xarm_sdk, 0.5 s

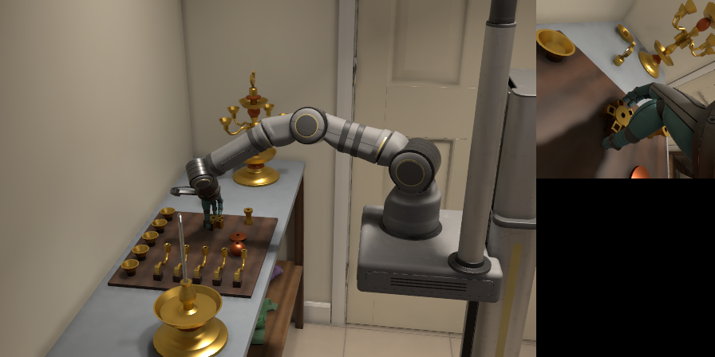R 596 -140 36, 0 0 -100, -6 -100 0, 70, tips 13 -2 105, 21 80 105, 6 80 105. Base. Camera 146 1336 857, 17 -89 -42, -98 -18 -2
arm.set_servo_cartesian([595.9, -140.1, 35.7, -179.9, 0.2, -3.6])
arm.set_gripper_position(736)
arm.move_thumb(12.6, -2.2, 104.6)
arm.move_index(20.5, 80.1, 105.3)
arm.move_middle(5.6, 80.3, 105.4)
base.move(0.0, 0.0, 0.0)

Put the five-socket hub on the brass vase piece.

arm.set_servo_cartesian([597.1, -140.1, 26.2, -180.0, 0.0, -3.5])
arm.set_gripper_position(654)
arm.move_thumb(12.6, 1.8, 104.6)
arm.move_index(19.5, 75.1, 105.3)
arm.move_middle(5.6, 75.3, 105.4)
base.move(-0.2, 0.1, 0.0)
